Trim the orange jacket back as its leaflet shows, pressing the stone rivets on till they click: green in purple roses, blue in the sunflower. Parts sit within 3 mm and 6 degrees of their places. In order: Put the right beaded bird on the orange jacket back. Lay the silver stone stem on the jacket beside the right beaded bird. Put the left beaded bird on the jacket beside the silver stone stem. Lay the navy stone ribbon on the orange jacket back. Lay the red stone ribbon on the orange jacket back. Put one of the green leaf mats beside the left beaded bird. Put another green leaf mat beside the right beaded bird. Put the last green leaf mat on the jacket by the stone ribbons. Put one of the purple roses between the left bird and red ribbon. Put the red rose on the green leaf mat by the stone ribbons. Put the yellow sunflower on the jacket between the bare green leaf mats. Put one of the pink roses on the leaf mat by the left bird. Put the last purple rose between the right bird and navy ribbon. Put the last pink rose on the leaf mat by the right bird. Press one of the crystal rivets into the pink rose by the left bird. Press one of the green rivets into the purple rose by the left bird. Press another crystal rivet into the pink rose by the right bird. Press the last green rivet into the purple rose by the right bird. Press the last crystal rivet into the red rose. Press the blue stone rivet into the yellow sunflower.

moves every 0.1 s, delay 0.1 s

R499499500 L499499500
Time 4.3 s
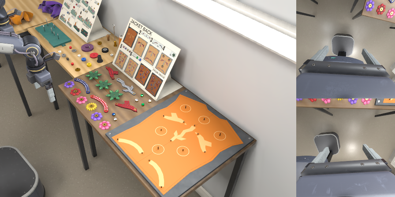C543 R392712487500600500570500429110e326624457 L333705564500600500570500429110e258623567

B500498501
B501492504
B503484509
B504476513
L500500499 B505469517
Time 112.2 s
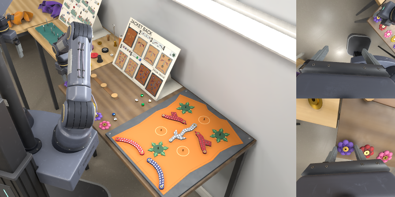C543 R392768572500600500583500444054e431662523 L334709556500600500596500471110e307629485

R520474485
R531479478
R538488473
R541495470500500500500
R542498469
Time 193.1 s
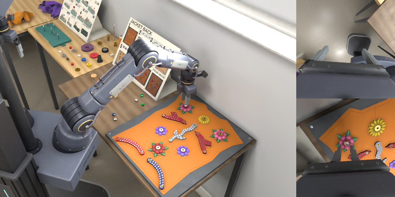C543 R544755523500600500539500408027e494655479 L335709555500600500596500471110e307629485

R460490506
R457495507500499500500
R454498507
R454500506500499500500
R454504506
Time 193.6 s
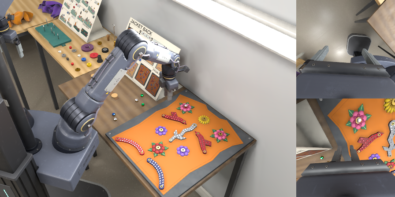C543 R521753526501600500541500409027e484645478 L334709555500600500596500471110e307629485

R455508507500499501500
R457513507500498501500
R459517506
R466517505
R475516503
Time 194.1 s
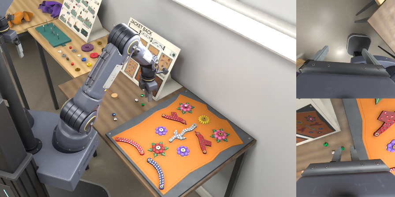C543 R498761530500600500543500410027e479643483 L334709555500600500596500471110e307629485

R486510501
R494505500
hold
hold
hold
hold
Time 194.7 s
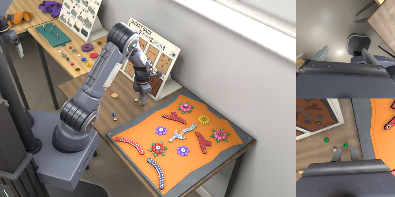C543 R494764531500600500543500410027e478644485 L334709555500600500596500471110e307629485

hold
R500500499
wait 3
R500504499
R500508499
R500510499
R499510499501499500500
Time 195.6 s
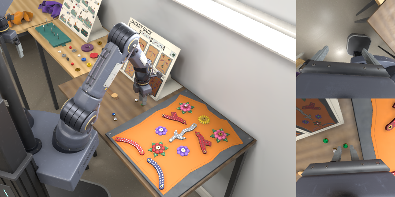C543 R495766531500600500543500410027e479645487 L334709555500600500596500471110e307629485

R500509500
R500505500e504504502
Re503502500
hold
hold
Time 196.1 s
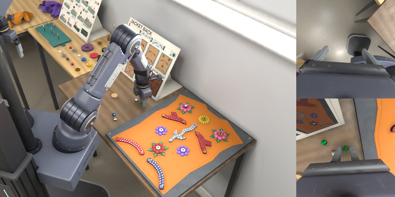C543 R495770531500600501544501410027e481647488 L334709555500600500596500471110e307629485

R499500499500500500473
hold
R500499499
hold
hold
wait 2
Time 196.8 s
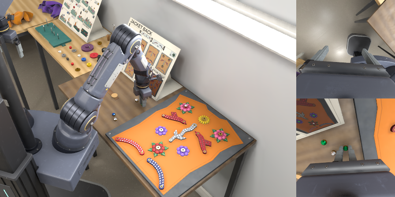C543 R495770531500600501544501410016e481647488 L334709555500600500596500471110e307629485

hold
R500492499
R500484498
R501475495
R503469490
R509470478
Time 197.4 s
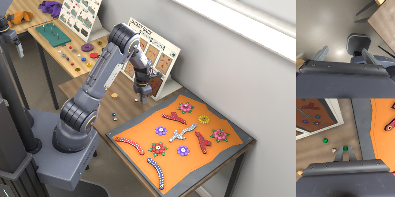C543 R495764530500600501544501410016e479643483 L334709555500600500596500471110e307629485

R516475465
R520485457
R521495454
R522501453
R522503452
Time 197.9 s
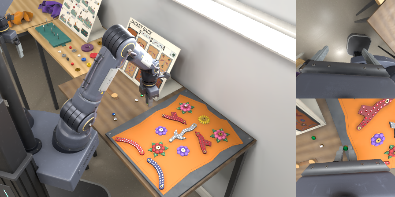C543 R505753509500600501544501410016e477636464 L334709555500600500596500471110e307629485

R521505454
R520507456
R516507464
R512506473
R506504485
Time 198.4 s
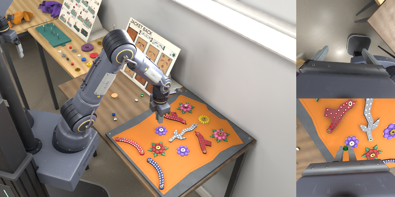C543 R516757486499600501544501410016e478636457 L334709555500600500596500471110e307629485

R502502494
hold
hold
hold
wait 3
R499504499
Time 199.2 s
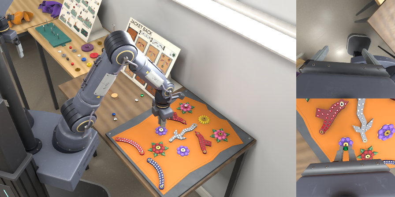C543 R517758484500600501544501410016e479636457 L334709555500600500596500471110e307629485

R499509499500500499500
R499510499
R500508499
R500507499
R500506499
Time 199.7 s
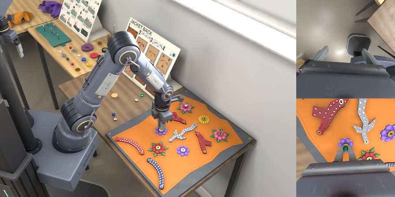C543 R517763484500600500544500410016e482638460 L334709555500600500596500471110e307629485

R500504499
R500504499
hold
R500502499
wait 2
R500504499
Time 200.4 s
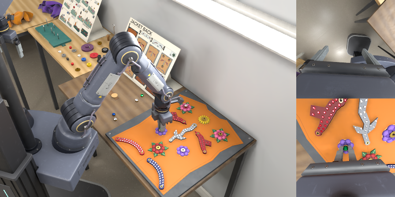C543 R517764484500600501544500410016e483639460 L334709555500600500596500471110e307629485

R500506499
R500508499
R500509499
R500509499
R500507499499500500500
R500506499
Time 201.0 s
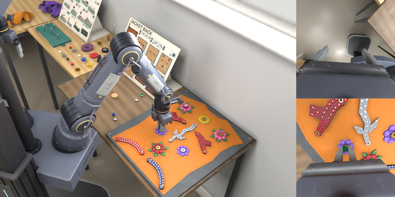C543 R517765484501600501544500410016e483639461 L334709555500600500596500471110e307629485

hold
hold
R500503499
R500500499
R500499499
R500498499
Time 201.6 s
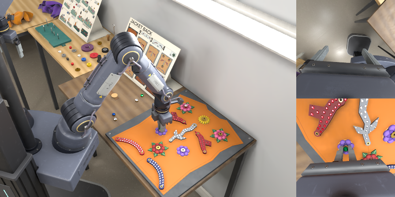C543 R517765484500600500544500410016e483639461 L334709555500600500596500471110e307629485

hold
hold
R500498499500500500511
hold
hold
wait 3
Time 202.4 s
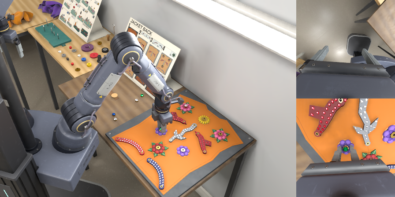C543 R517765484500600500543500410027e483639461 L334709555500600500596500471110e307629485

hold
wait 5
R499495499
R498489500
R497482503
R494479508
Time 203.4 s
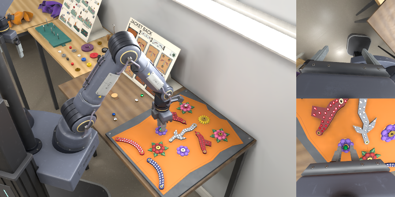C543 R516762484500600500543500410027e481638460 L334709555500600500596500471110e307629485

R488479521
R481482532500499500500
R477490539500498500500
R476496544
R475499546500499500500
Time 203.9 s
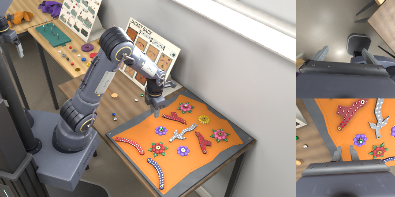C543 R508753500501600500545500411027e475634460 L334709555500600500596500471110e307629485

R475500545
R474504545501498500500
R475509544e505511529
R475514543500499501500
R477517540500499500500
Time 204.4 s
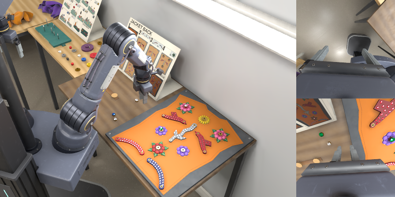C543 R493757527500600499547499412027e477640478 L334709555500600500596500471110e307629485

R481517533501499500500
R487515523501499500500
R492511514
R497505505
hold
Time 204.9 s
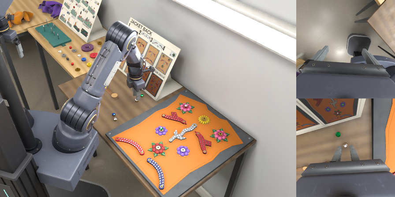C543 R486764539501600500548500412027e476645490 L334709556500600500596500471110e307629485

R500500499
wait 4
R500499499
hold
R500499499
hold
hold
R500503499
R501508499
R501511499500499500500
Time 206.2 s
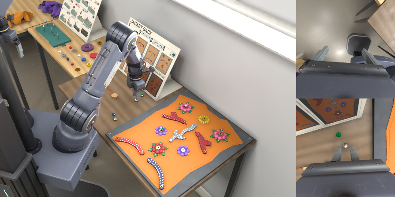C543 R486765539501600500548500412027e477645490 L334709555500600500596500471110e307629485

R500510500
R500508499
R500505499
hold
hold
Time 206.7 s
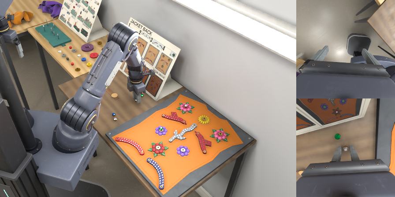C543 R487770539501600500549500413027e478648493 L334709555500600500596500471110e307629485

R500499499500500500473
hold
hold
hold
hold
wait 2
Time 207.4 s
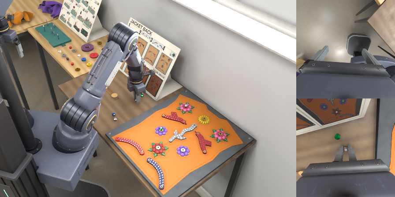C543 R487770539501600500549500413016e478648493 L334709555500600500596500471110e307629485

hold
R500492499
R500484499
R503475497
R509470493
R521470485
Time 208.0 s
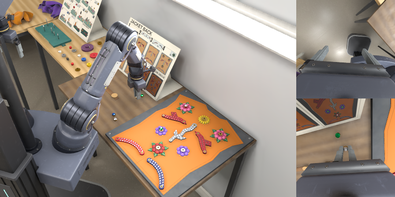C543 R489760538501600500549500413016e477643486 L334709555500600500596500471110e307629485

R532475478
R541484473
R545494470
R547499469
R546499469
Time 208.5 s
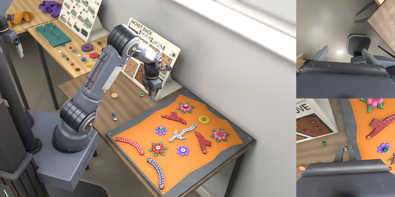C543 R511753523500600500549500413016e481641474 L334709555500600500596500471110e307629485

R545499470
R546499470
R545500470
R547500469
R546499469500501500500
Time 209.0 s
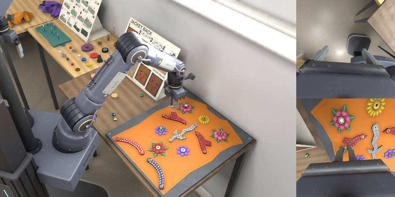C543 R534753509500600500549500413016e487644469 L334709555500600500596500471110e307629485

R546499469
R545499470
R545500470
R545501470
R546502469
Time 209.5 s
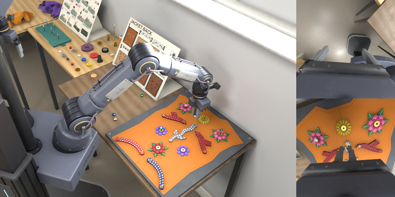C543 R560753492500600500548500413016e497653466 L334709555500600500596500471110e307629485

R545503470
R542505472
R534506477
R524505483
R513502491
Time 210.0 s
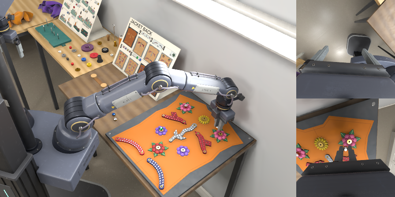C543 R583757477500600500548500413016e510673462 L335709555500600500596500471110e307629485

R505500496
hold
hold
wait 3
R498498500
hold
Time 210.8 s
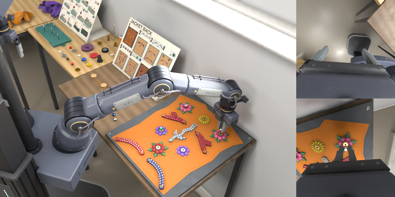C543 R584757476500600500548500412016e511674462 L335709555500600500596500471110e307629485

hold
hold
R499503500
R500508500
R500509500
R499508499
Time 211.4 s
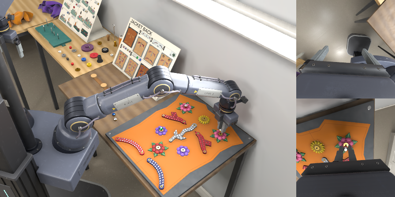C543 R585759477500600500548500412016e512676462 L335709555500600500596500471110e307629485

R499507499
R499506499
R499504499
R499502499
R499501500
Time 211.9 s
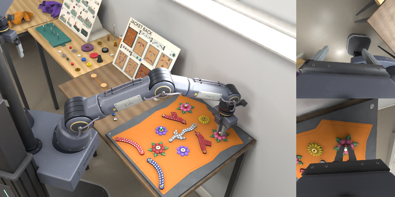C543 R585763477500600500548500412016e512677463 L335709555500600500596500471110e307629485

R499502500
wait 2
R499505499
R499509499
R499512500
R499514500
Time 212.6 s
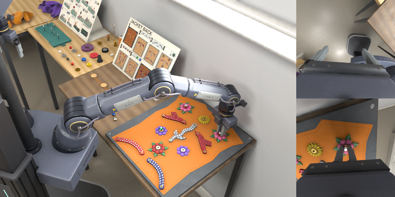C543 R585763477500600500548500412016e512678463 L334709555500600500596500471110e307629485

hold
hold
hold
R499504499
R499499499
R499497499
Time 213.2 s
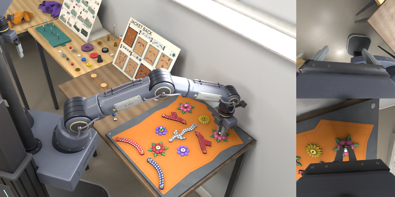C543 R585764477500600500548500413016e513678463 L334709555500600500596500471110e307629485

R499496500
R499495500
hold
hold
R499495499500500500511
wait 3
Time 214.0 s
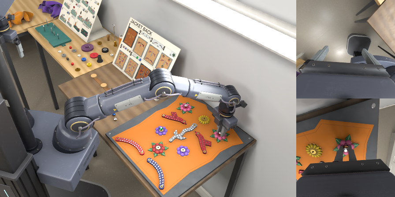C543 R585764477500600500548500413018e512678463 L335709555500600500596500471110e307629485

hold
hold
hold
hold
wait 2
R499495500
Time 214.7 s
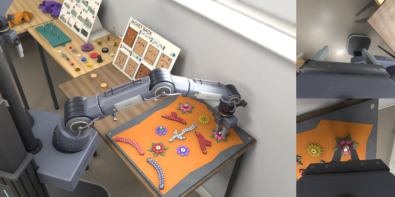C543 R585764477500600500548500413027e512678463 L335709555500600500596500471110e307629485

R498489500
R495483502
R491480505
R481480514e488475499
R471483522500499500500e483469501
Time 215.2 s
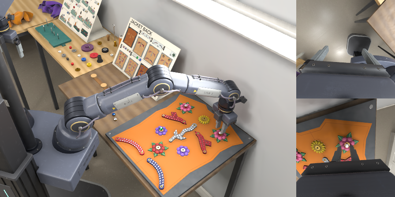C543 R583757478500600500548500413027e510673463 L335709555500600500596500471110e307629485

R464489527
R460495530500499500500
R459498530500499500500
R460498529500499500500
R460498530
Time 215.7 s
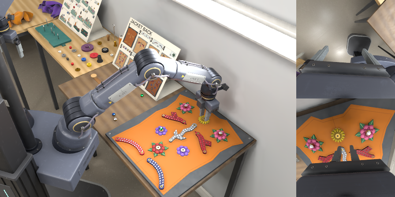C543 R562753494500600500550499413027e498655467 L334709555500600500596500471110e307629485

R460499531501499500500
R461499530
R459499531500499501500
R459499531500498501500
R460499531
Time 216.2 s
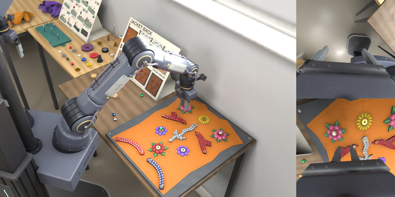C543 R542753510500600500551500414027e492649471 L334709555500600500596500471110e307629485

R461499529500499500500
R460499530500499500500
R460499530
R459501531500499500500
R459504531
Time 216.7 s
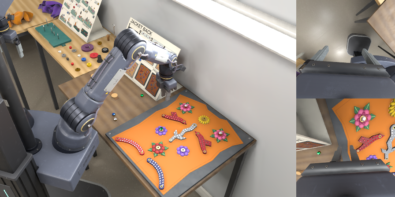C543 R521753527500600500553500415027e485645477 L334709555500600500596500471110e307629485

R461508530500499500500
R461514529
R464517528501499501500
R471517522
R478515516501499500500
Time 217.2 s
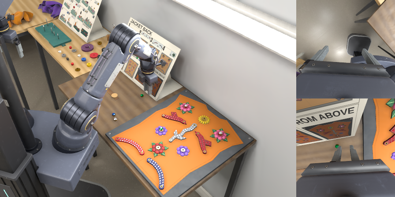C543 R498760545500600500555500416027e479648492 L334709556500600500596500471110e307629485

R487510509
R495505503
R499502500500500500500
hold
R500499499
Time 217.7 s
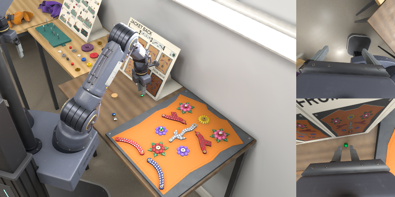C543 R493764549500600500555500417027e478650495 L334709555500600500596500471110e307629485

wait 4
R501500499
hold
hold
hold
R500504499
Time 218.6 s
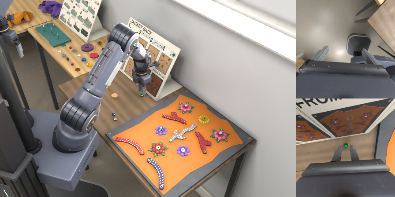C543 R493764548500600500555500417027e478650495 L334709555500600500596500471110e307629485

R500508499
R501510499
R500510499
R500508499
R500505499
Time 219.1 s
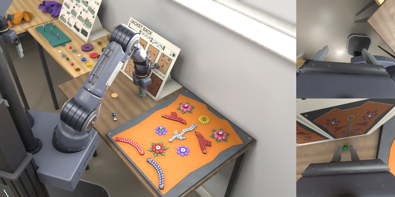C543 R493768548500600500555500417027e479652497 L334709555500600500596500471110e307629485

R500502499
hold
hold
R499499499500500500473
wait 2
R500499500
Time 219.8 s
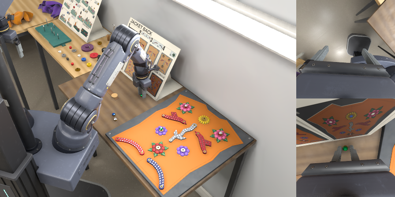C543 R493770548500600500555500417027e479653498 L334709555500600500596500471110e307629485

hold
hold
hold
hold
R500492499
R500484498e501493490
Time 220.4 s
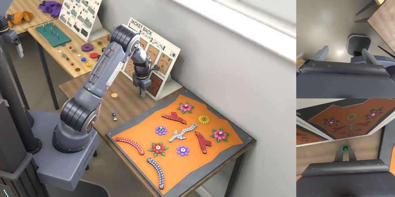C543 R493770548500600500555500417016e479652497 L334709555500600500596500471110e307629485

R501474495
R504469490
R510470479
R516475467
R520484459
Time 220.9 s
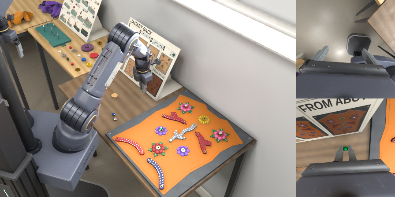C543 R497756542500600500556500417016e478643484 L334709555500600500596500471110e307629485

R521493455
R522499454
R521500455
R521499455
R522499454
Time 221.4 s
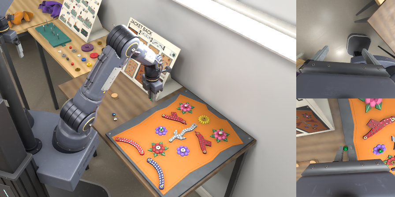C543 R508753518500600500556500417016e479638469 L334709555500600500596500471110e307629485

R522500454
R521500454
R521499455
R522499455
R522499455
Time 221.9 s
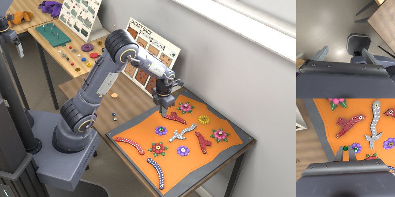C543 R519753495500600500556500417016e479637460 L334709555500600500596500471110e307629485

R521500454
R521501455
R521503454
R521505456
R520507457
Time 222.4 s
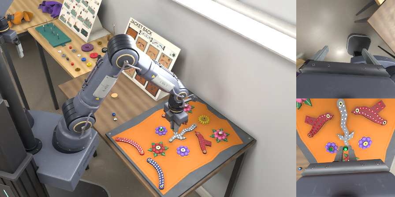C543 R533754468500600500556500417016e482639453 L334709555500600500596500471110e307629485

R515507466
R511506475
R506504487
R502502495
R500500498
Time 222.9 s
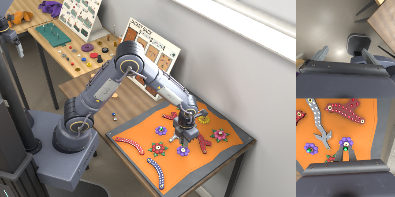C543 R540758454500600500555500417016e486641451 L334709555500600500596500471110e307629485

hold
hold
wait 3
R499499501
hold
hold
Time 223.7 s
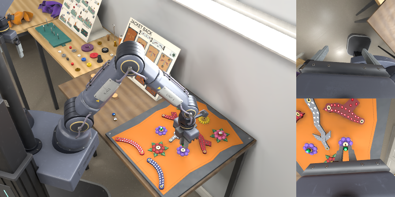C543 R540758454500600500555500417016e486642451 L334709555500600500596500471110e307629485

hold
R499504499
R499509500
R499511500
R499509500
R499507500
